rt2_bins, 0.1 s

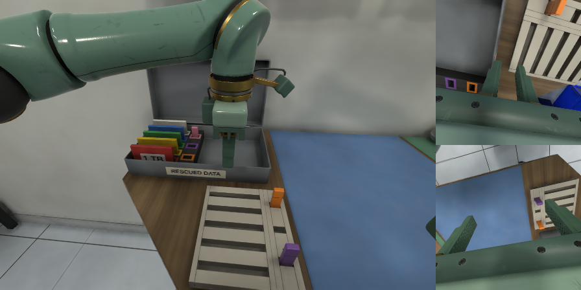R 377 -165 231, 0 0 -100, 0 100 0, 110. L 598 16 98, 1 0 -100, -100 -1 -1, 24. Base. Head 6 34. Camera 318 9 315, 82 8 -56, 10 -100 0

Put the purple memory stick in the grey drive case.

0 128 128 128 128 128 128 0 115 120 128 128 128 128 200 128 128 128 128 128
